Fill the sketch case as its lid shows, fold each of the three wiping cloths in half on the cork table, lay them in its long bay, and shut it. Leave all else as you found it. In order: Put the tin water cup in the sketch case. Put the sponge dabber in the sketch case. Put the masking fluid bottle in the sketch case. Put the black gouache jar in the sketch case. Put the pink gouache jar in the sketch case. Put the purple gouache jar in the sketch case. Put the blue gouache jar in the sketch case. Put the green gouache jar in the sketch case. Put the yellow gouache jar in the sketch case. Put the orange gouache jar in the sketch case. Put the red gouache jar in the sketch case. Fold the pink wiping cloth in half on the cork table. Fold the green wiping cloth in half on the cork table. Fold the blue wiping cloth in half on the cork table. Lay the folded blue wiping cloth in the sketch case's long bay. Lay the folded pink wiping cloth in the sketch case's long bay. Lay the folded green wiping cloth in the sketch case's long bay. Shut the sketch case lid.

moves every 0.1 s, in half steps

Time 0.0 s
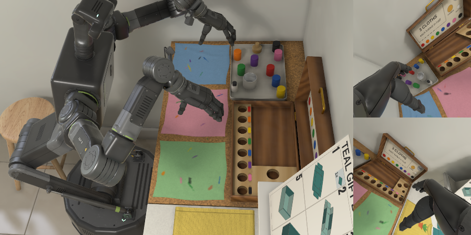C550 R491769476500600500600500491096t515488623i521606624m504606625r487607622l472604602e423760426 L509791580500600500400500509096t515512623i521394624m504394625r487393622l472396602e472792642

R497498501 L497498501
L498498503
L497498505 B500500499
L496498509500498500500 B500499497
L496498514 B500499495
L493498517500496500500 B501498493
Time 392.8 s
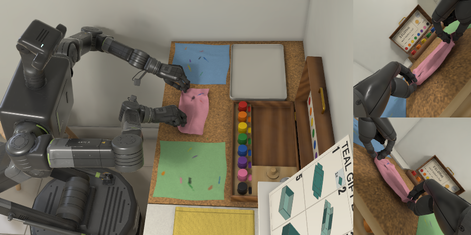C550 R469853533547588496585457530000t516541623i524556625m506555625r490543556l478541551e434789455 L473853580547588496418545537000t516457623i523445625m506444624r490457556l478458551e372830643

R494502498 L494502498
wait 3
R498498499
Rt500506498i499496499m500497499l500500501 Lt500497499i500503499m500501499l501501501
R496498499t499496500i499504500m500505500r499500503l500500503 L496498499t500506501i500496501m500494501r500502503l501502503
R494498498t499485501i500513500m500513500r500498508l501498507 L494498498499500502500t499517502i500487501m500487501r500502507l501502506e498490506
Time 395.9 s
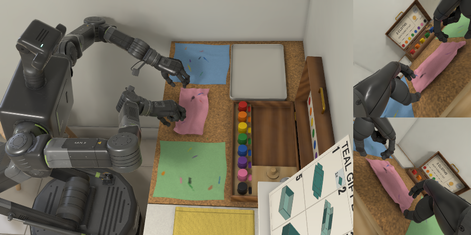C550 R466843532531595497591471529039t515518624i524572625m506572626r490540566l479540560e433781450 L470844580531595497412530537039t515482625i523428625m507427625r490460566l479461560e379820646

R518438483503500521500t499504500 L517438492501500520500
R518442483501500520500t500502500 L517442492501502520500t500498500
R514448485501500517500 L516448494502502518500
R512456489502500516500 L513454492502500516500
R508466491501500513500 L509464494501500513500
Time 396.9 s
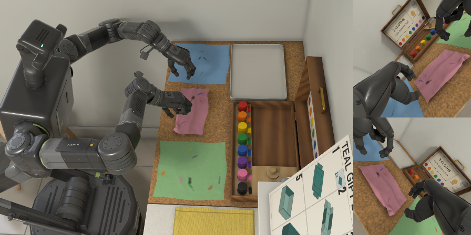C550 R470829528514599499595487529036t515521624i524572625m506572626r490540566l479540560e430771443 L474829578513599498408513537036t515479624i523428625m507427625r490460566l479461560e398819640

hold
R499500490t500495500i500505500m500505500 L499498490t500505500i500495500m500495500
R499500483499500502500t500490500i500510500m500510500 L500498481t500510500i500490500m500490500
R501500469 L502498468
R501500458 L502498456501500503500
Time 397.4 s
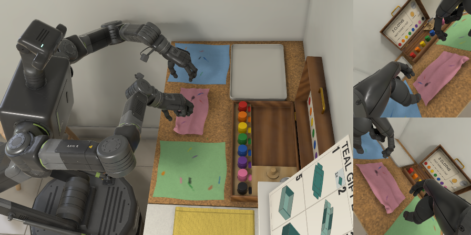C550 R470829524513599498595488529054t515512624i524581625m506581626r490540566l479540560e429771440 L475830574513599498408513537054t515488625i523419625m507418625r490460566l479461560e400820638

R504500443501500503500 L502500442
R506502430 L504500428501500503500
R507502416501500506500 L507500416501500503500
R508502407 L509500406501500503500
R510502401501500506500 L509502398501500503500
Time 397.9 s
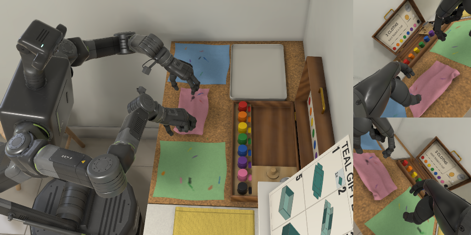C550 R472830506510599499595491529056t515511624i524582625m506582626r490540566l479540560e424772425 L477830556510599499408510537056t515489624i523418625m507417625r490460566l479461560e414825626

R508502400499500504500 L507502397501500503500
R507504402499500504500 L508500400501500506500
R508502400499500504500 L508502400
R510508401501500506500 L508506400501500503500
R510512404501500506500 L508514400501500503500
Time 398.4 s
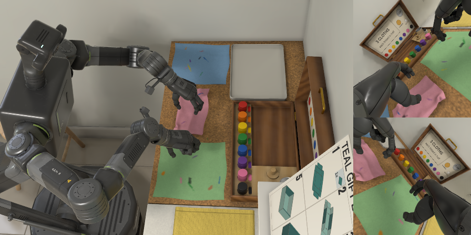C550 R474832483506600500595495529056t515511624i524582625m506582626r490540566l479540560e412775407 L479832532507600500407506537056t515489624i523418625m507417625r490460566l479461560e427827606

R509524406499500504500 L509522403499500504500
R509532410499500504500 L508534407499500504500
R509546417499500504500e462522463 L507544416499500504500
R508552429502500504500e470522473 L507552428
R507558445501500503500 L505556446499500502500
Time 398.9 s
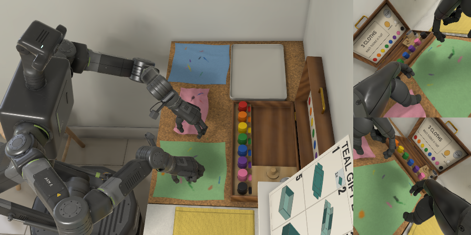C550 R476842463502600500596498529056t515511624i524582625m506582626r490540566l479540560e402780397 L481842512503600500407502537056t515489624i523418625m507417625r490460566l479461560e432830588

R503556466 L503558466
R501550484 L501552484
R499540494500500500500 L499542494
R498528499 L498528499
R499518502 L499516502
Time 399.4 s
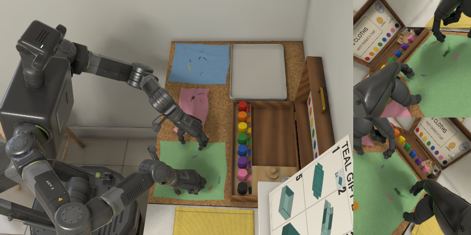C550 R477852459501600500596499530056t515511624i524582625m506582626r490540566l479540560e400785395 L481852508502600500407502537056t515489624i523418625m507417625r490460566l479461560e429834585

L499506502
L499502502
hold
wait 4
R498498503 L499498504
hold
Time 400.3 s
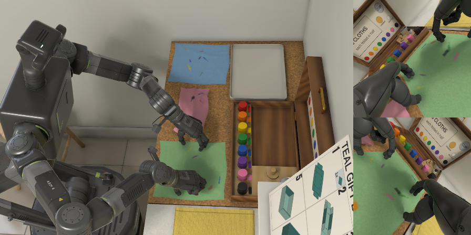C550 R477853459502600500596498529056t515511624i524582625m506582626r490540566l479540560e401786396 L481853508502600500407502537056t515489624i523418625m507417625r490460566l479461560e429835585

hold
R498496503
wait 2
R499500502 L498500503
R499506502 L499506502
R499512502 L499512502
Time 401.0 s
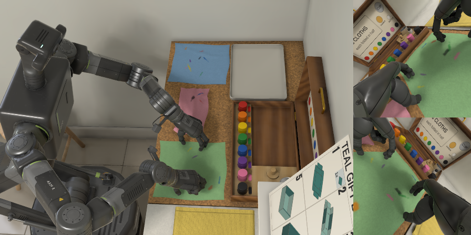C550 R477854460502600500596498529056t515511624i524582625m506582626r490540566l479540560e401786396 L481854508503600499407503537056t515489624i523418625m507417625r490460566l479461560e428835586

R499514502 L499516502
R499514502 L499516502
R499512502 L499516502
R499514502
R499512502 L498514503
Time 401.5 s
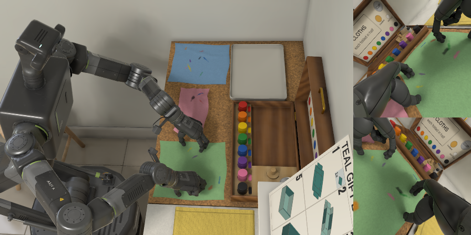C550 R477856460502600500596498530056t514511624i524582625m506582626r490540566l479540560e401787396 L481855508502600499407503537056t515489624i523418625m507417625r490460566l479461560e428836585

R497510501 L498512503
R498508499 L498510503500500500500
Rt502501500 L499508502
R497506501
L498506503
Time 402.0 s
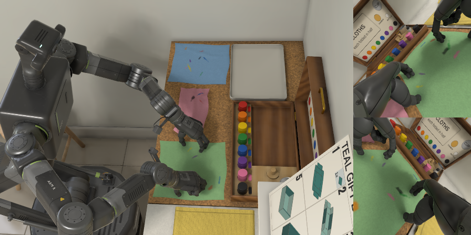C550 R477856460501600500596499530057t514510624i524582625m506582625r490540566l479540560e402787396 L481855508501600500407501537056t515489624i523418625m507417625r490460566l479461560e428836585

R497504501t502502501
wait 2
Rt501505500i500495500m500495500 Lt500493500i500505500m500505500
R497506501500500500500 L499506502500500500500
Ri500495500m500495500 L499506502502500501500i500505500m500505500
Rt501505500i500497500m500497500 Li500503500m500504500
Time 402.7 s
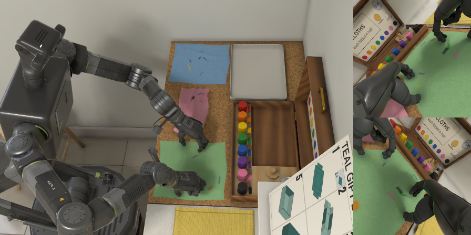C550 R477856460501600500596499530051t514512624i524577625m506578626r490540566l479540560e402787396 L481856508501600500407501538050t515487624i523422625m507422625r490460566l479461560e428836585

L499506502500500500500t500495500m500501500
Lt501488499i500505499m500504499r500500497l500500498
Lt501480497i499509499m499507498
Lt501479497i499510499m499508498r500500497l501500497
Rt501506500 Lt502479497i499508499m500507499r500500497l501499497
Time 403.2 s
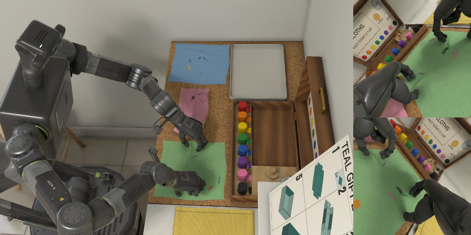C550 R477856460501600500596499530050t514512625i524576625m506577626r490540566l479540560e402787396 L481856508501600500407501538026t515471622i523430625m506430623r490460563l479461557e428836585

Rt501501500 L501506503t501491499i500506499m500505500r500500497
Rt501508499i500497500m500496499l500500499 L498506503t500500501r500500497l501500498
Rt501516498i499493499m500493498r500500497l500500497 Lt499504501i500504500m500501501r500500497l500500498
Rt502522497i499491498m499490497 Lt499505501l500500498
Rt502522497i499492499m500492498r500500497 Lt499505501r500499498
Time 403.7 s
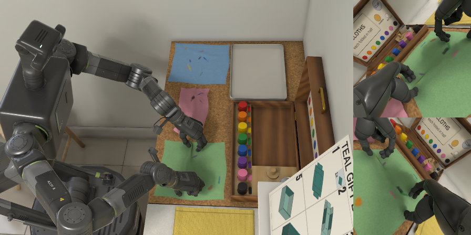C550 R476856460500600500596500530034t515520624i523568624m506568623r490540563l479540557e402787396 L482856508502600500407502537022t516469623i523432625m506434624r490460559l479460554e428836585

Rt500503500i501506501m500505501r500500502l500500502 Lt500504501i500503500m500500501r500498500l500499500
Rt500496501m500508502r500500502l500499502 Lt500504501r500499501l500500501
Rt500493502i501508501m500508502l500500502 Li500502500r500500503l500500502
Rt500493502i500504501r500500502l500500501 Ll500501503
Rt500493501 Li500502500r500500503
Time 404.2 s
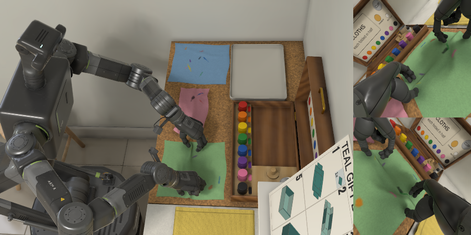C550 R477855460501600500596499530039t515522624i524576626m506575625r490540566l478539559e402787396 L482856508502600499407502537023t516471623i524432625m506434625r490459562l478461556e428836585

Rt500493501
Rt500492500 Ll501500501
R497506501t500503500i500493499m500495500 Lt500500501i500504500m500501500
R499506502t500504500 L496508502t500499500r500500499l501499499
R501506503t500503500m500495500 L499508502500500500500r500500498l500499498
R503506502t500504500i500496500m500496500 L500508500i500505499m500502500
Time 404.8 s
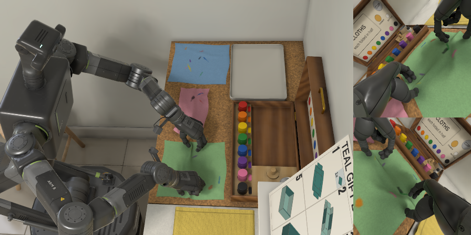C550 R477856460501600500596499530033t515522624i524569625m506570625r490540566l478539559e402787396 L482856508502600499407502537022t516471624i524433626m506435625r490459562l479460556e428836585

R506506502t500502500i500499500m500499500 L502508501t499500500i500504499m500501500
R508504503t501511498i500497499m500496499r500501498l500500499 L503508499t499500500
Rt500504499i500499500m500499500r500501500l501500500 Li500501500m500499500r500500501l500501501
Rt501512498i500496500m500496499r500501498l501500499 L502506501t500500501r500500502l500501502
Rt500500501i500501501m500500501r500500501l500500501
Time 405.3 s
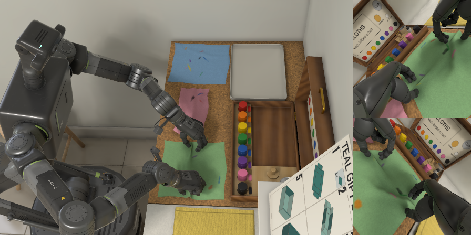C550 R478856460501600500596499530029t515522624i524565625m506566625r490541565l479539559e403787397 L482856508502600499407502538022t515473624i524436625m506435625r490459562l478461557e428836585

Rt501507499i499500500m500498500r499500500l500499500 Lr500500502
Rt500502500i500501500m500501500r500500501l500500501 Lt500499500l501500501
Rt500505500i500501500m500501500 Lt500501500i500497500m500498500r500500502l500500502
hold
R499498502500500500500t500506499 L499498502r500500502l500500502
Rt500507499 Lr500501501
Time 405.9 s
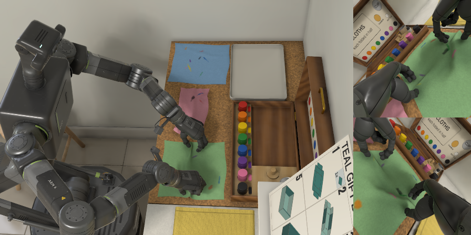C550 R478855460500600500596500530028t515524625i523567625m506567625r490541566l479539560e403787397 L482855508501600500407501537025t515473624i524433625m506433625r490459565l478461559e428836585

Rt500508499 Lt500501500
hold
hold
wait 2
R499500502t501500500 L499500502
R499502502t500499500 L499502502498500499500
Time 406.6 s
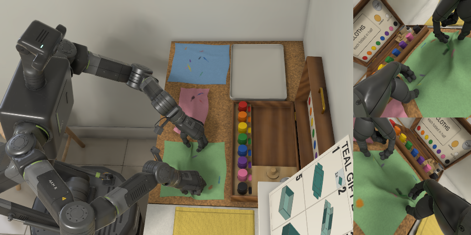C550 R479855460501600500596499530023t515529624i523567625m506567625r490541566l479539560e403787397 L482855508502600499407502537026t515474624i524433625m506433625r490460566l479461560e428836585

R499506502 L499506502
Rt500498500 L499508502499500497500
L499510502
hold
Rt501497500
Lt501500501
Rt501496501
hold
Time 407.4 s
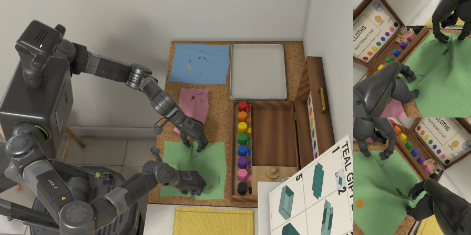C550 R479856461501600500595499530024t515528624i523567625m506567625r490541566l479539560e403787397 L482855507503600499407503538026t515474624i524433625m506433625r490460566l479461560e428836585

Rt501501501i500496500m500496500 L501508503t501495500i500505500m500504500
R499506502t500502501 Lt501494500
R502506501t500503500i500496500m500495500 L502506501i500505500m500504500
R502506501t501504500i500496500m500497500 L504506501t501496499i500501500m501500500
R502504501t501506498i500498499m500498499r500500499l500500499 Lt501490497i499503499m500503499r500500499l500500499
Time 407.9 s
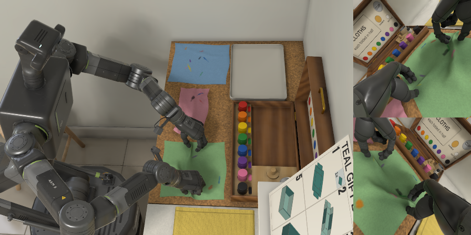C550 R479855461501600500596499530018t514528624i523562625m506562625r490541566l479539560e403787397 L483855507503600499407503538022t515474625i524438625m506437625r490460566l479461560e428836584

R503504502t501500500i500499500m500499500r500499500l500499500 L507504500t502483495i499506498m500506498r500500497l501500497
Rt501506499i500499500m500498500l500500499 Lt502477494i499508498m499508497
Rt502513497i499496499m500495499r500500498l500500498 Lt502483495i499506498r500500497
R500504500t502520494i499492498m500493497r500500497l501500497 Lr500500497l501500497
R500504500499500497500t501505499i501500500m500499500r500501500l500500501 Lt500498500m500501500
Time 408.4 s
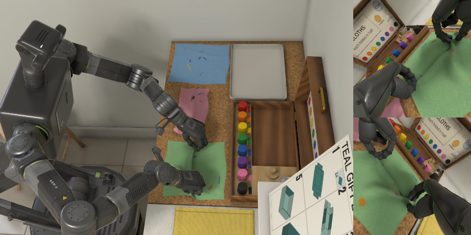C550 R479856461500600500595500530002t516539621i523556624m506556623r490540564l479539557e403787398 L484856507503600499407503538000t516454619i522445623m506444622r491460561l479461556e428836584

Rt500504499i500499500m500499500r499500500l500500501 Lt500501501i500501500m500500501r500500497
Rt500505499i500498500m500497500r500501498l500501498 Lt500503502i500500501r499500497l500500498
Rt500506499r500500497l501501497 Lt500504502m500499501l500500498
Rt500503499r500500497 Lt500505502i501500501r499499498l500499498
Rt500501500i500499500m500498499r500500497l501501498 Lt500505502i501499501m501498502r500498500l500499499
Rt500500501l500500498 Ll500499500
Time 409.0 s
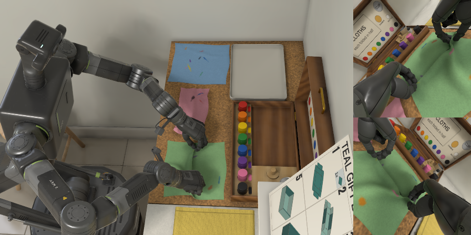C550 R480856461501600500595499530001t516540622i523555624m506556624r490540561l479540555e403788397 L484856507503600499407503537000t516458622i523445624m506443624r490460558l479460553e428836584

Rt500501500r500500497l500500498 Lt499504502r500499502l500500502
Rt500504499i500497499m499497499r500501497l500500498 Lr500500502
Rt500505498m499496499l500501498 Lr500500503l500501503
Lr500500503
Rr499501498l500501499 Lt500504501l501500502
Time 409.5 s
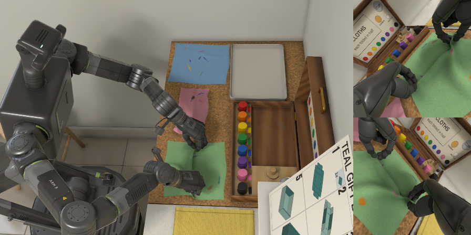C550 R480856461502600500596498530000t516540622i523555624m506555624r490541558l479541552e403788397 L484856507503600499407503537001t515459623i523444625m507442625r490459561l478460556e428836584

Rl500501499 Lr500500502l501500502
hold
Rr500501499 Lr500501502
Ll500500501
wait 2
R497498501 Lt500506502i500497501m500498501
R497494501 L496500502t499515502i501488501m500489501r500500501l500500501
R497486501 L496498502t499525502i500480501m500480501
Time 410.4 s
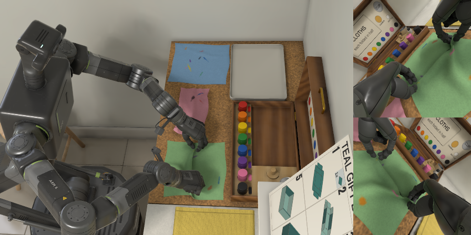C550 R479856461501600500596499530000t516540622i524555624m506555624r490543556l478542551e403787397 L484855507503600499407503538012t515464624i524438626m507437626r490460565l479461559e428836584

R497480501 L496496502499500502500t500527501i500481500m500479500r500500501
R496476502 L498494503t500524500i500484500
R496476502499500502500 L497492505t501518499i500492499m500493499
R499474502 L495490504500500500500t500509499
R499474502 L496490502t500499500i500499500
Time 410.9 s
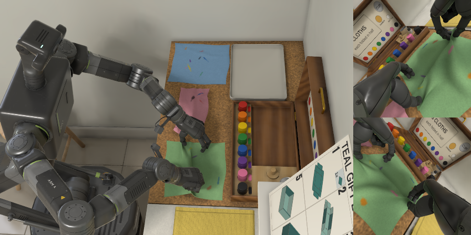C550 R479851460501600500596500530000t516540622i524555624m506555624r490543556l478542551e403785397 L483854508502600499407502537059t515493624i524419625m507419625r490460566l479460559e429835585

R497474501502500501500 L497492501t500495500
R497474501 L497490501
R497476501 L496490502t500497500
R496478502499500502500
R496482502 L498494503501500503500
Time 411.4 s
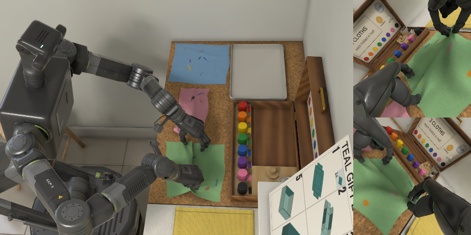C550 R479846460500600500596500529000t516540622i524555624m506555624r490543556l478542551e402783396 L483853507502600499407502538054t515488624i524419626m507418625r490460566l479460559e429835584

R499486502
R499492502
hold
hold
R498494503
R495492504
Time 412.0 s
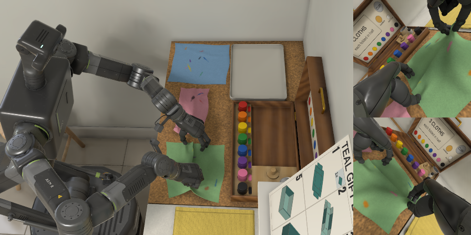C550 R479844460499600500596501529000t516540622i524555624m506555624r490543556l478542551e402782397 L483853508501600499407501538054t515488624i524419626m507418625r490460566l479460559e429835584

R494486506
R491484506
R491482506500502500500
R488482507
R490480508
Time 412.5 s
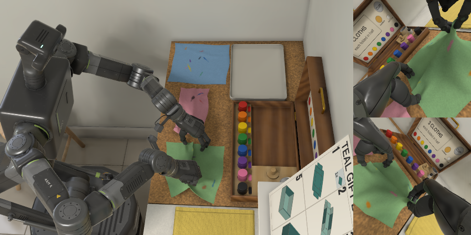C550 R477841461499600500596501529000t516540622i524555624m506555624r490543556l478542551e401781396 L483853508501600499407501538054t515488624i524419626m507418625r490460566l479460559e429835584

R490478508
R491480506
R491482506
R491486506
R494488506
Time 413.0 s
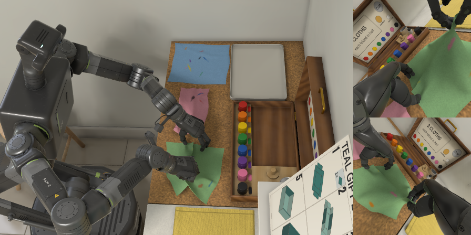C550 R475837463499600500596501529000t516540622i524555624m506555624r490543556l478542551e401780396 L483853508501600499407501538054t515488624i524419626m507418625r490460566l479460559e429835584

hold
R499494502499500497500
hold
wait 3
L497498501
L498500499
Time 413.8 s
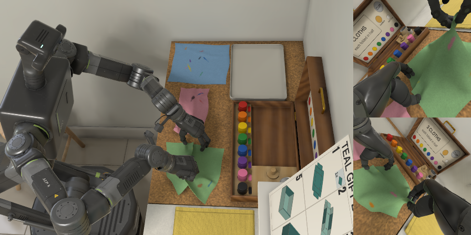C550 R475837463500600500596500529000t516540622i524555624m506555624r490543556l478542551e400779396 L483853508501600499407501538054t515488624i524419626m507418625r490460566l479460559e429835584

L499504494
L500506493
L498506492
L497504493
L498502496
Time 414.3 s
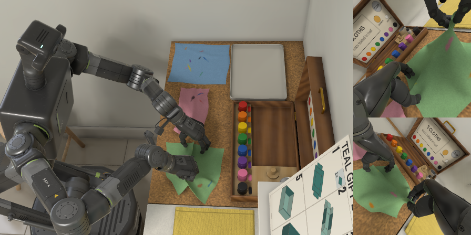C550 R475837463500600500596500529000t516540622i524555624m506555624r490543556l478542551e400779396 L483854506501600499407501538054t515488624i524419626m507418625r490460566l479460559e429835583

L499502497
L498500499
hold
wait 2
L499500502
L499506502
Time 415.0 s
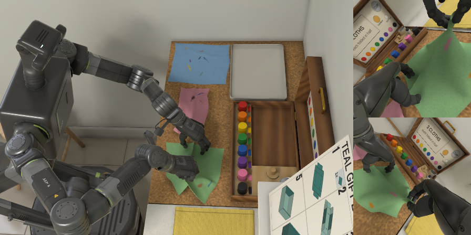C550 R475837463500600500596500529000t516540622i524555624m506555624r490543556l478542551e400779396 L483855505501600499407501538054t515488624i524419626m507418625r490460566l479460559e429835582

L499508502
L499510502
L499510502
hold
Lt500500501
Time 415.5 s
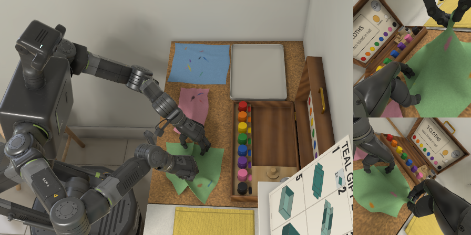C550 R475837463501600500596500529000t516540622i524555624m506555624r490543556l478542551e400779396 L483856505501600499407501538054t515488624i524419626m507418625r490460566l479460559e429836582

R499498502 L498508503
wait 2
Lt500495500i500505500m500505500
L497508505
L495506504
R499498502 L495506504i500504500m500503501
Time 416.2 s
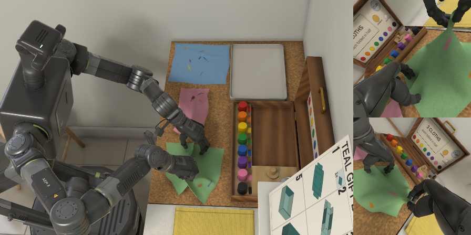C550 R475837463500600500596500529000t516540622i524555624m506555624r490543556l478542551e400780396 L482855505500600499407501538049t515487625i524422626m507423625r490460566l479461559e429836582

L495506504t500495500
L495508504m500502500
L494508506t501487498i499506498m500506498r500500498l500500498
Lt501480497i499510498m499510497r500500497
Lt501483497l501500497
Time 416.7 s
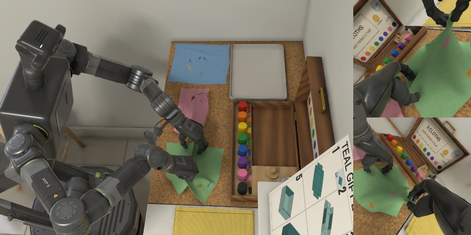C550 R475837463501600500596500529000t516540622i524555624m506555624r490543556l478542551e400780396 L481856505501600499407501538038t515482624i523429624m506429624r490460564l478460558e428836583

L501506503t501488498i500504500m500504500r500500497
Lt501494499r500500497l501499498
Lt500497500l500500498
L499504502t500498501i500499501m500499501r500500497l500500498
Lt500499501r499499498l500499498
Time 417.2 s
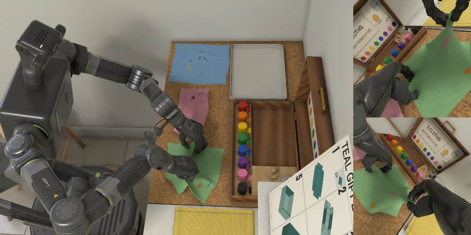C550 R475837463500600500596500529000t516540622i524555624m506555624r490543556l478542551e400780396 L482856506501600499407501538029t515476624i523433624m506433624r491460560l479460554e428836583

Lr499498500l500499500
Lt500497500i500501500m500502500r500499502l500500502
L501506503502500504500t501492498i500504499m500504499l500501502
L503504502504500505500t501487497i500506499m500506499r500500499l500500499
L506504499t501486497i500506499m500506499r500500497
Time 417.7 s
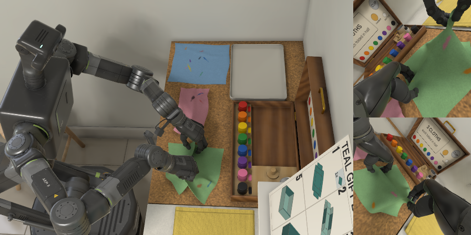C550 R475837463500600500596500529000t516540622i524555624m506555624r490543556l478542551e400780396 L482856505498600500407498538017t516468622i523436624m506437624r490459560l478460554e429835582

L504502501501500503500i500506499m500504499
L502502501t500495499i500505499m500504499r500499498l501499498
L502502501t500496499i500505499m500503499r500499498
L503504499m500503500l500499498
Lt500497500i499504500m500502500r499499498
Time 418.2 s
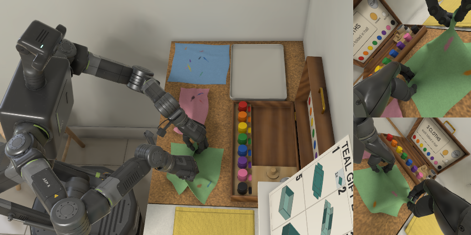C550 R475837463500600500596500529000t516540622i524555624m506555624r490543556l478542551e400779396 L484856505498600500407498538003t516460621i523442623m506442623r490458557l478458552e430835581

L502502501t500497500i499504500m500502500
L502504501m500502500
Lt500499500
Lt500502501i500501500m500501501
Lt500503502i501500501m500500501
Lt499504502i501499501m500499501r500500502l501501501
Lr500501503l501501502
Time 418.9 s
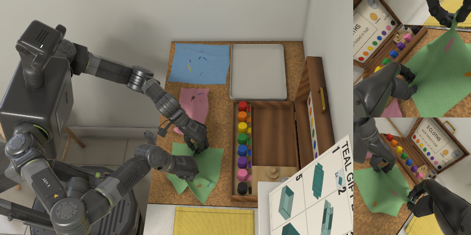C550 R475837463500600500596500529000t516540622i524555624m506555624r490543556l478542551e400779396 L484856504498600500407498538004t516463623i523445624m506444624r490458557l478459552e430835580

Li500499501m500499501r500501504l501501503
Lt500502501r500501504l501501503
Lt500501501m500500501r500501503l500501503
Lt500495499i500502500m500502500
Lt501491497i500504499m500505499r500499498l500500499
